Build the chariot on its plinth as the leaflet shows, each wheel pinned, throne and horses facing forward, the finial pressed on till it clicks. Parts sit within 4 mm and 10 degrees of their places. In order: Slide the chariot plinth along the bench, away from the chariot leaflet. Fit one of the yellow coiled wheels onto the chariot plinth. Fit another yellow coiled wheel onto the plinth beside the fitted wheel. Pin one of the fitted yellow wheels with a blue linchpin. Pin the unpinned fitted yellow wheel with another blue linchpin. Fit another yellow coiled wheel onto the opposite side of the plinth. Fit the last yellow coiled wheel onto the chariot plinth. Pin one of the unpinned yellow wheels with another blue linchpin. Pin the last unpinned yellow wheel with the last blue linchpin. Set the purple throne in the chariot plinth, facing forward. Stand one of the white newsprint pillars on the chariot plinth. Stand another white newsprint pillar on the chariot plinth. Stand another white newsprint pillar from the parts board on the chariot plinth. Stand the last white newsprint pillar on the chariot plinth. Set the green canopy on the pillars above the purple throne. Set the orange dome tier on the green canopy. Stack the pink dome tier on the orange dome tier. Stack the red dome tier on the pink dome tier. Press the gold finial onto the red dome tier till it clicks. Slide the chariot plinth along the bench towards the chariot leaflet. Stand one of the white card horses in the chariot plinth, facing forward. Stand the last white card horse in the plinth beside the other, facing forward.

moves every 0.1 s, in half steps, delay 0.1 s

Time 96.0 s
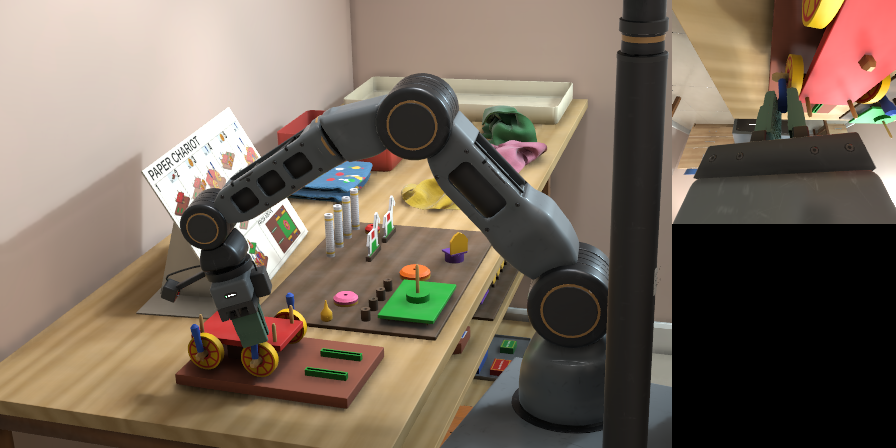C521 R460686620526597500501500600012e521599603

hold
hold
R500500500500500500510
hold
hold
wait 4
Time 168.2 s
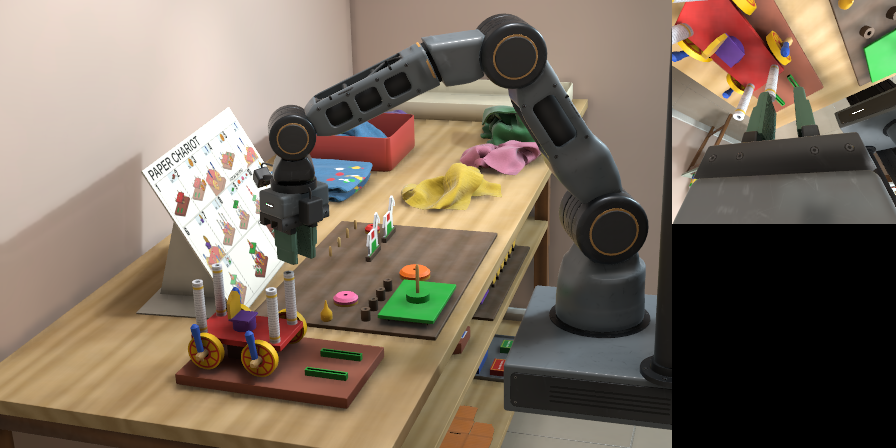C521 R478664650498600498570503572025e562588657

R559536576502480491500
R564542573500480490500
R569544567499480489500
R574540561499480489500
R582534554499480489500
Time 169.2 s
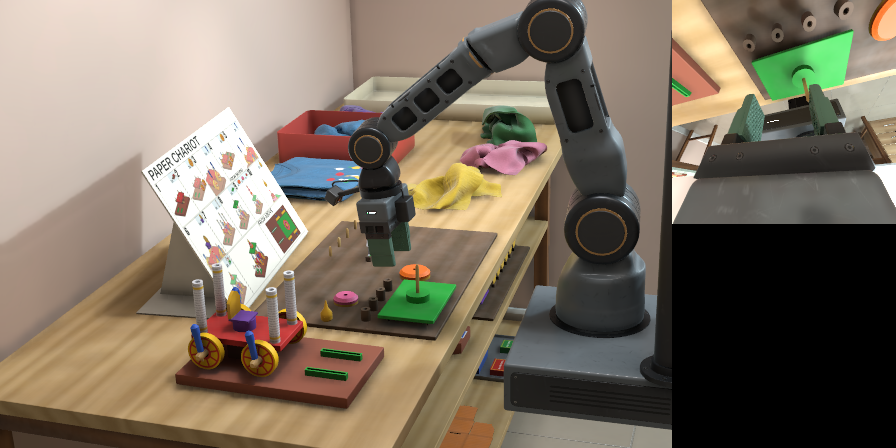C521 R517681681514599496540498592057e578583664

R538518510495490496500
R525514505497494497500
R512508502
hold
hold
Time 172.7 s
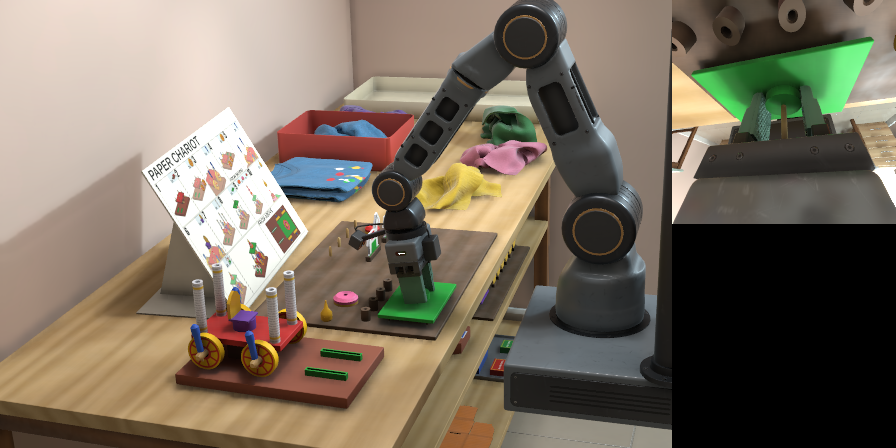C521 R524700684517598494534500594039e568586669

R500476500
R498466499500496500500
R494462498500490497500
R483464496500478497500
R471470492497470497500
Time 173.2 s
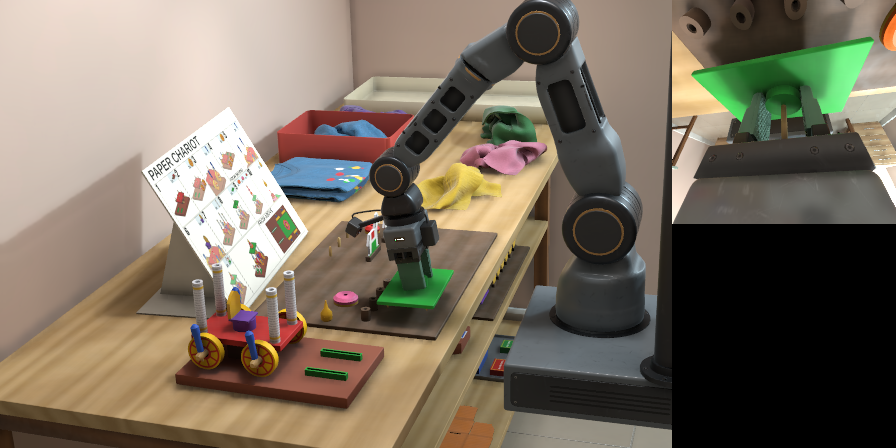C521 R523692683518598495526500597039e573584666

R455470486497464497500
R444468483498462499500
R437468479498462499500
R434466477497462500500
R435464475499460502500
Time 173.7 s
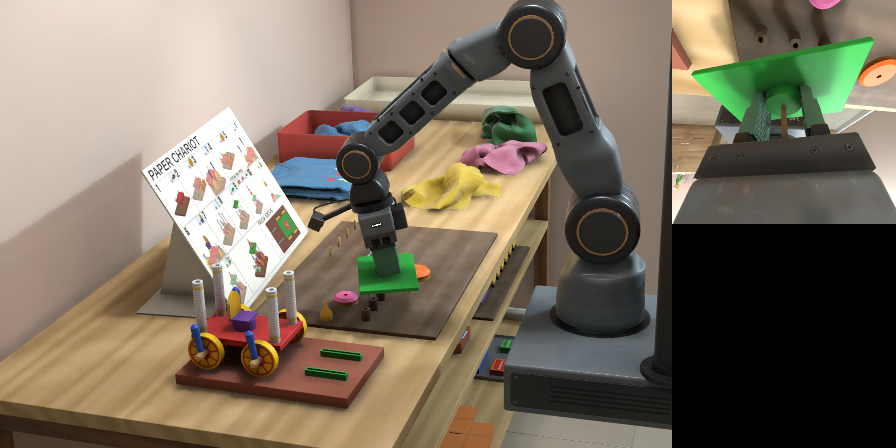C521 R508683678520598500492502600039e567586665

R437462472499460504500
R442460470499462504500
R444458470499462504500
R450458470499462504500
R453456466501462506500
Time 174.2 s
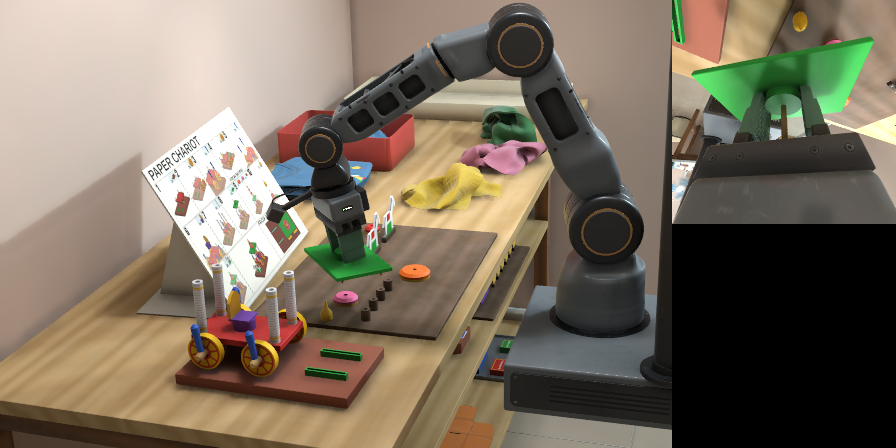C521 R493672670516599505456502590039e562588662

R455456463501462506500
R453458459501462506500
R450462457499462504500
R445468453500462503500
R435476447500460503500
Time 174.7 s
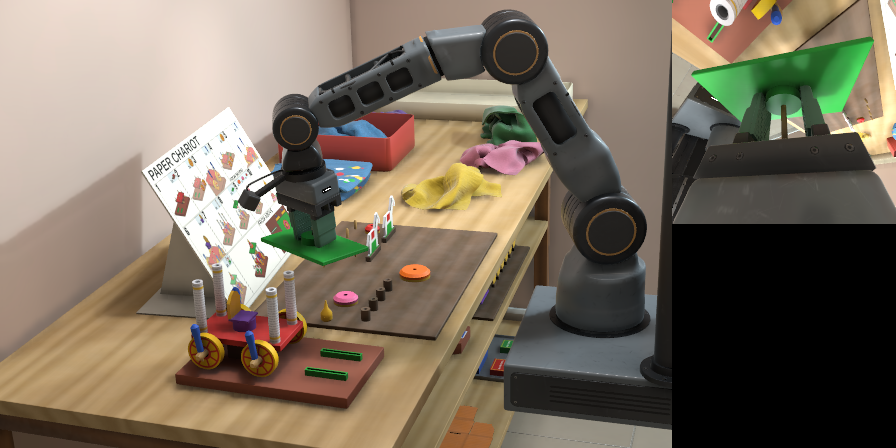C521 R480662659509599510428500569039e557590658

R426484442502462501500
R423492442503464500500
R425498446503468497500
R437502457503472497500
R450506467501478498500
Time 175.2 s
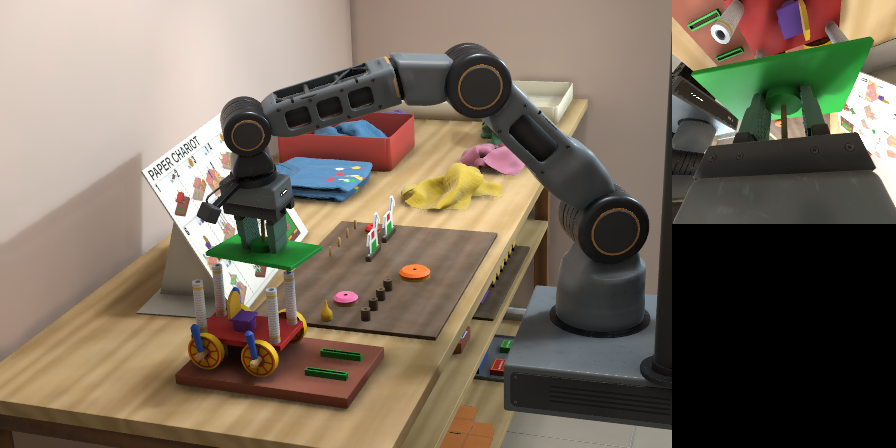C521 R461660645507599515410500543039e541602651

R466506478503484500500
R479506488503490500500
R489504494
hold
hold
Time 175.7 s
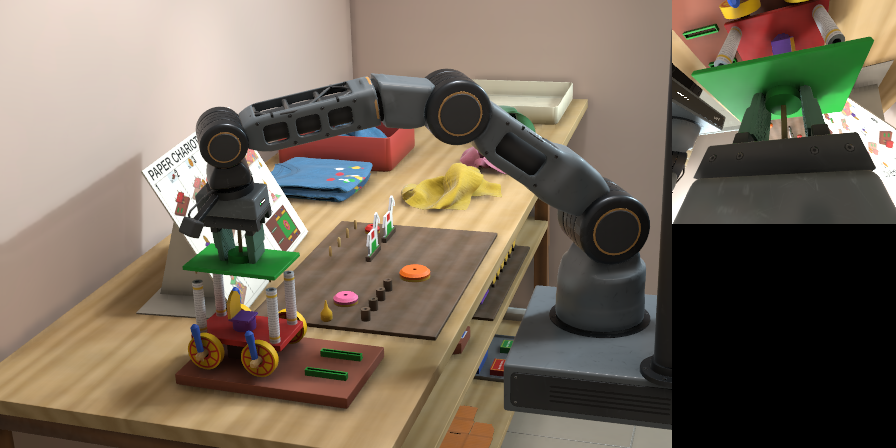C521 R456661641506598517406500535039e536608648

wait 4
R501506498498498499500
R501512498
R501514498
R502512501
R500510500
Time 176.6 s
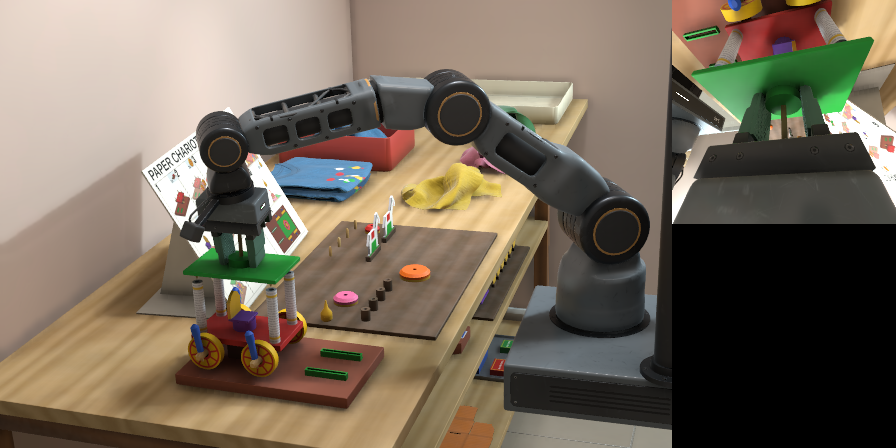C521 R456663641507598516406501534039e536608649

R500510500
R500512500
R500510500
R500506500
hold
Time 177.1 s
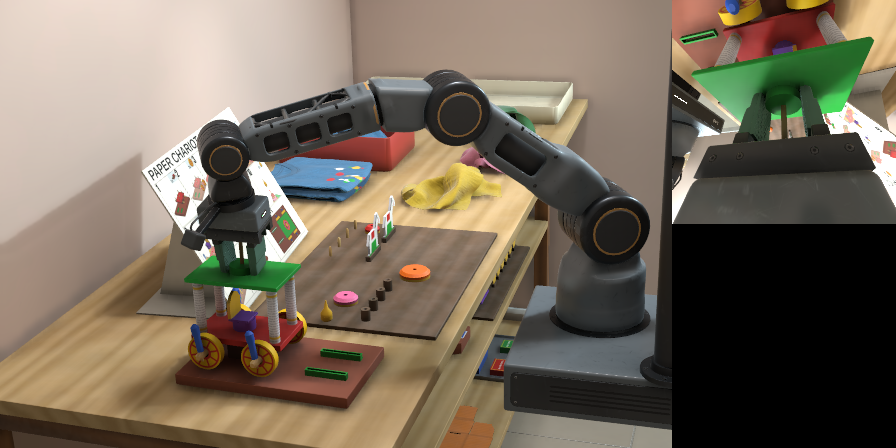C521 R456666641506598516406501534039e536608648

hold
hold
hold
R500500500500500500510
hold
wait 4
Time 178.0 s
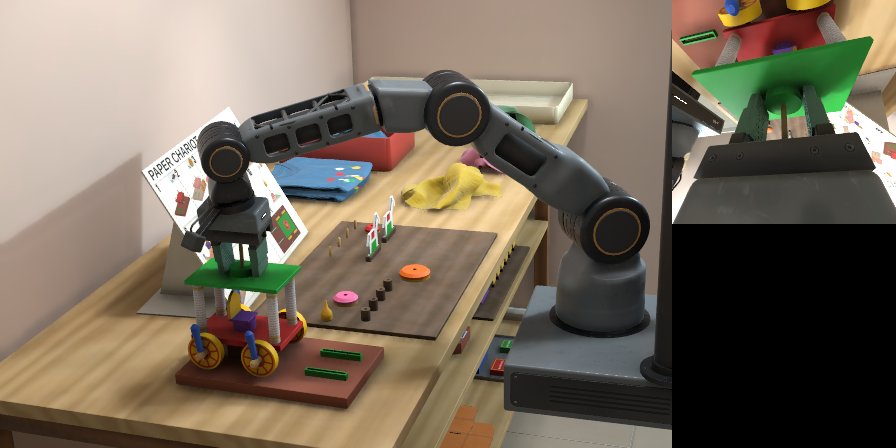C521 R456666641506598516406501534049e536608648

hold
hold
R500482500
R500466503
R504462514494496501500
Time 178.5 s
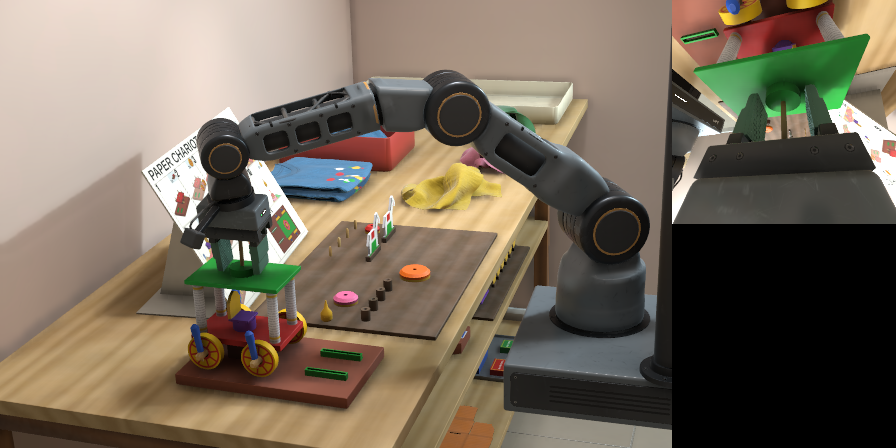C521 R456663641506598516406501534049e536608649

R507470532492494501524
R514488565493494499500
R518508589494494498500
R522524603493494496500
R525532603493494496500
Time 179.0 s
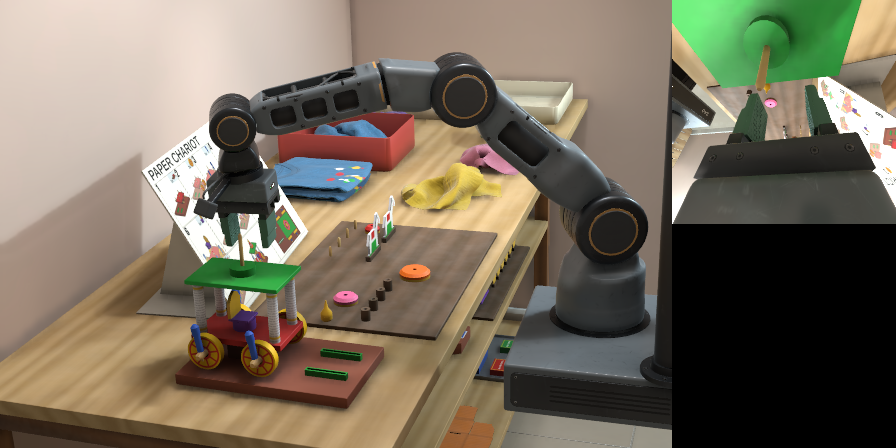C521 R460662659507599509404504529056e541602657

R531538598491494495500
R539544594490494497500
R548544590490494500500
R554542585490494500500
R559538582490494500500
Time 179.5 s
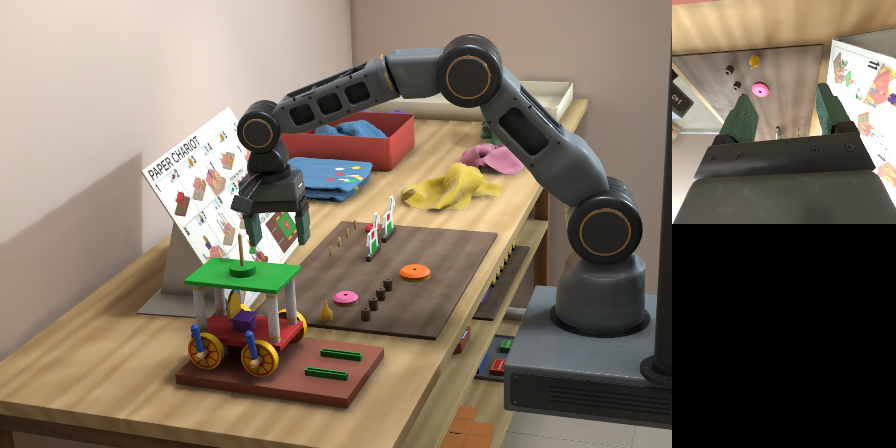C521 R470673684508600500403508523073e546598669

R566536580492494501500
R572534577493496502500
R576534572492496504500
R581534566492496504500
R586532560492498504500
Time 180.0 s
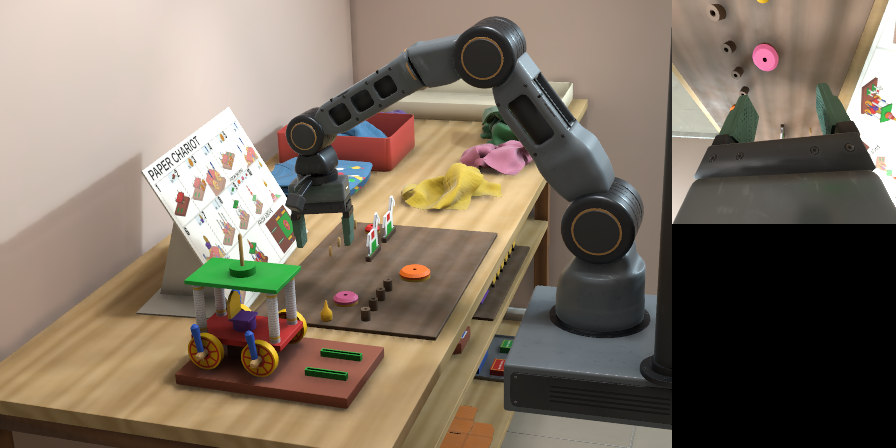C521 R490682704506600492402507518073e556593677

R591534553493498505500
R593534547495498506500
R591530538496498505500
R586528531496500505500
R573524524497500503500
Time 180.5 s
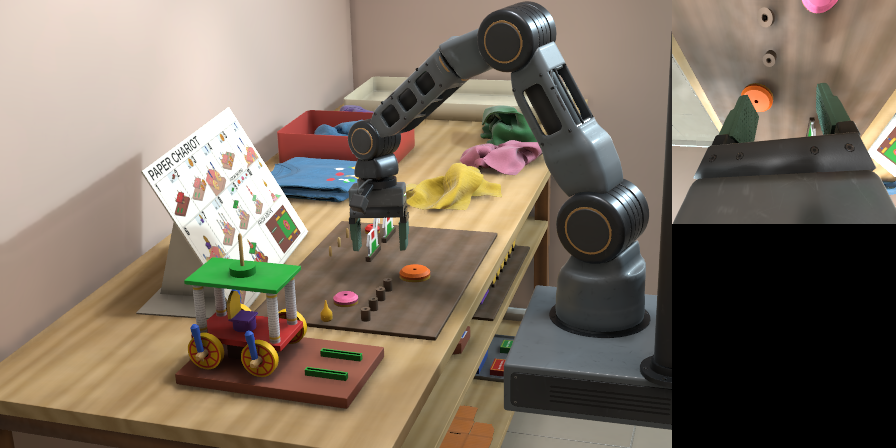C521 R511690715501599487401503516073e565590681

R560518515499500504500
R544512510
R529506506500500503500
R514504501
hold
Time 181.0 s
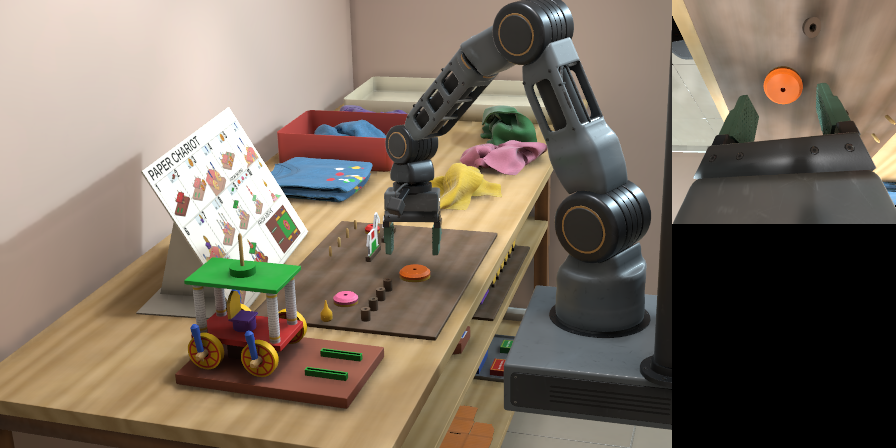C521 R524694718497599486401500516073e572588682

R500500500
hold
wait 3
R499514502
R499528502
R499538502
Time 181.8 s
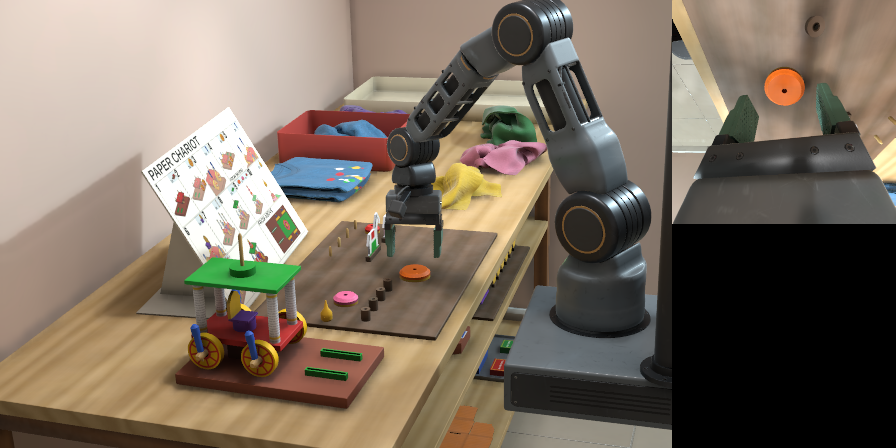C521 R524697719498599486401500516073e570589683

R500538500
R500532500
R500524500
R500512500
R500504500
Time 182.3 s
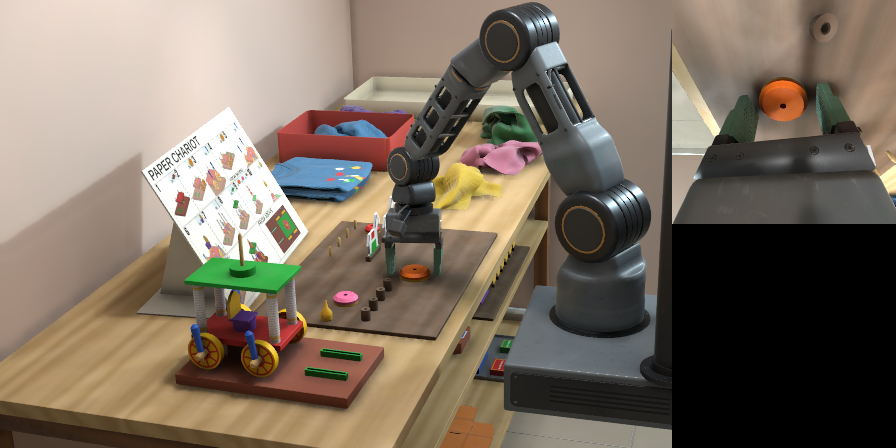C521 R524704719498599486401500516073e567591687

hold
R500500500500498500480
hold
R500500500500500500500
hold
hold
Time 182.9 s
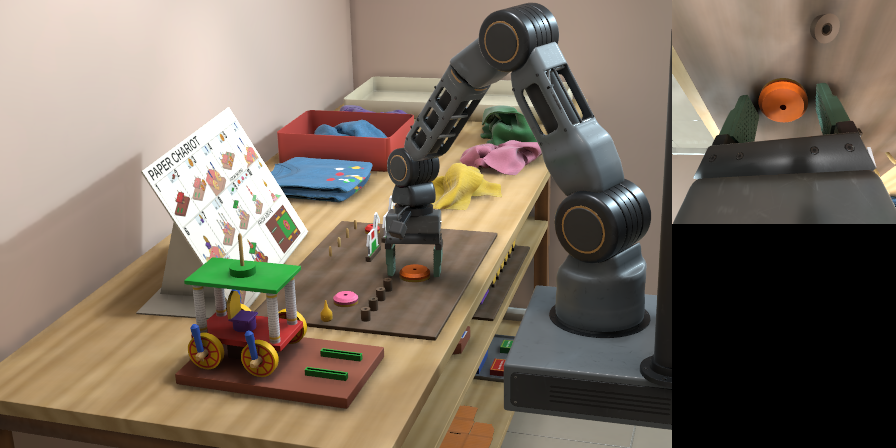C521 R524704719498599486401500516063e566591687

hold
hold
R500500500500500500496
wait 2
R500488500
R498476499
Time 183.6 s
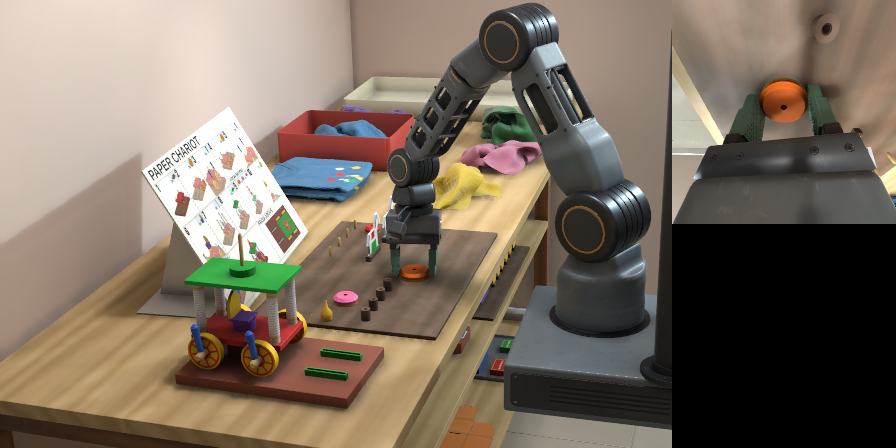C521 R524704719498599486401500516055e567591686

R488464498500500497500
R472458493
R446460484500502497500
R424466476498502499500
R409468469
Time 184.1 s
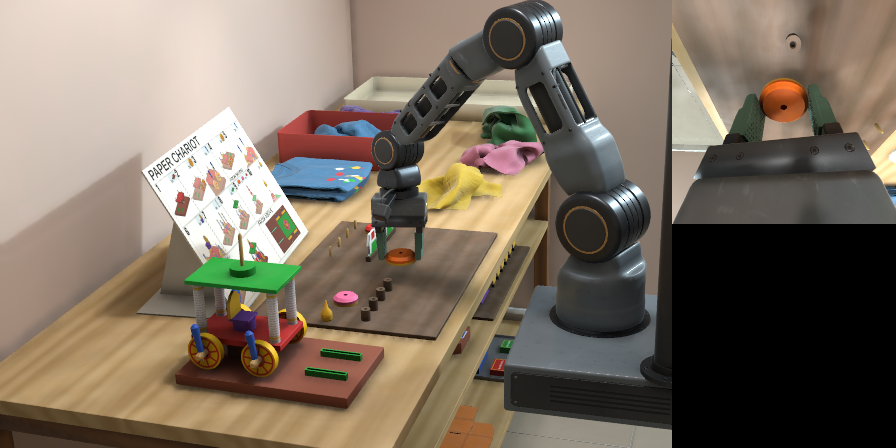C521 R513694715500599486401502517055e566590682

R405466464
R406462457
R409460454500500503500
R414456448
R417454443
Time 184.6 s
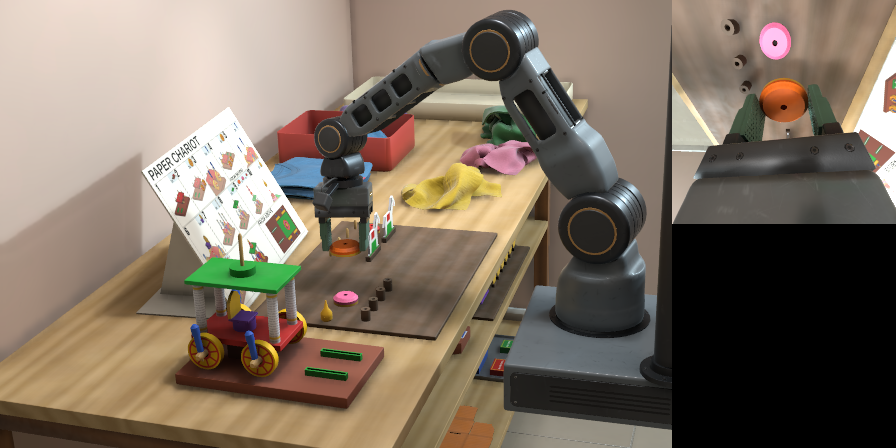C521 R489683704499599486401502516055e557593678

R423454437500500503500
R428452433
R433450430500500503500
R437448428
R445444424500502503500
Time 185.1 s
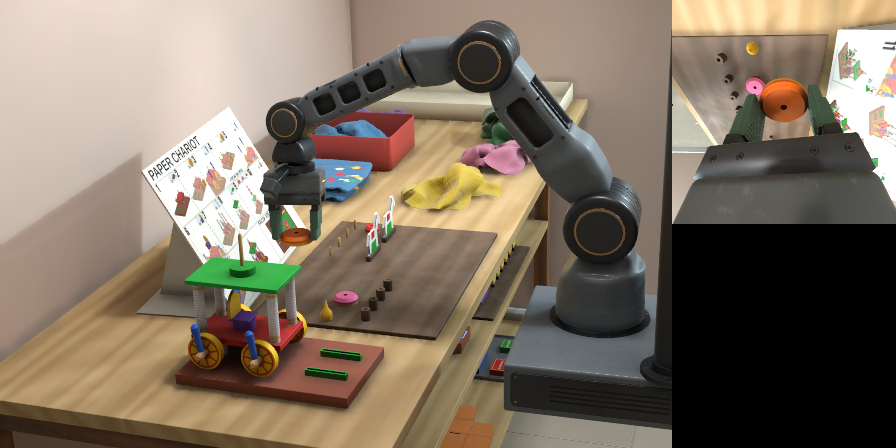C521 R472672687498599487401500516055e551595673

R452440422
R464436421
R470434419497500503500
R483434416
R491438413499500504500
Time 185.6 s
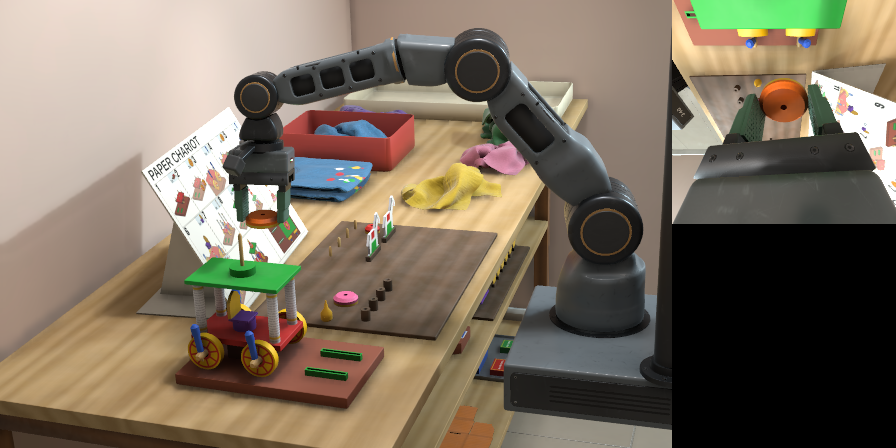C521 R461653664496599486402498517055e548596663

R490450411499500504500
R486466416
R482490431498500496500
R479504444
R480510461498500496500
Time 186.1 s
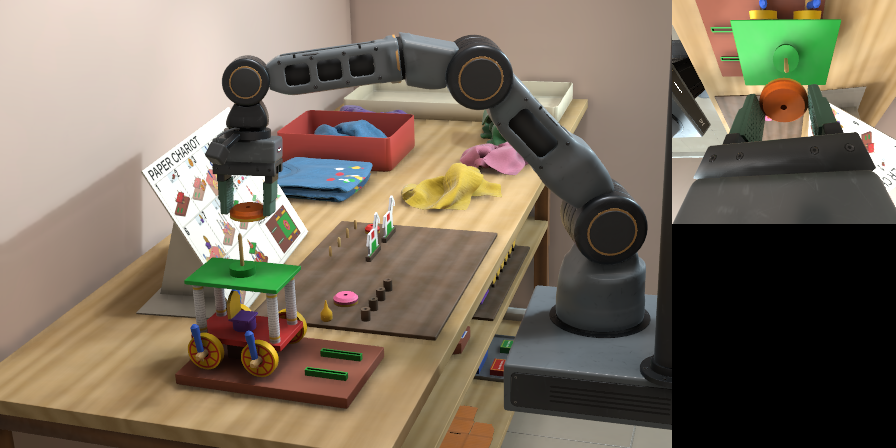C521 R457646643496599486402498517055e545599656

R487508474500500497500
R493506489
hold
hold
hold
hold
